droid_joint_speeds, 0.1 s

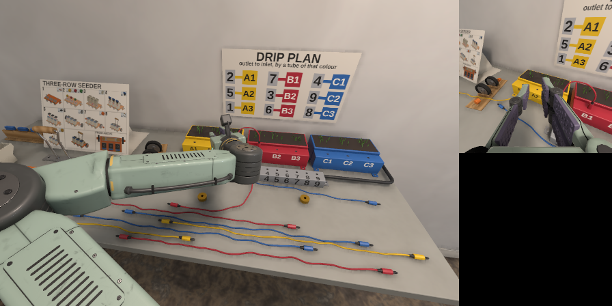R joints -75 107 88 136 -31 -83 80, 767 136 201, 85 43 -30, 45 -89 1, 22. Torso joints 608. Base. Head 9 38. Camera 241 13 550, 78 12 -62, 16 -99 0

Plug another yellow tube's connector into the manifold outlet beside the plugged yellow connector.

[-0.13, 0.11, -0.44, -0.05, -1.56, -0.75, -0.34, 0.81, 0.011, 0.000, 0.000, 0.00, 0.00, 0.00]
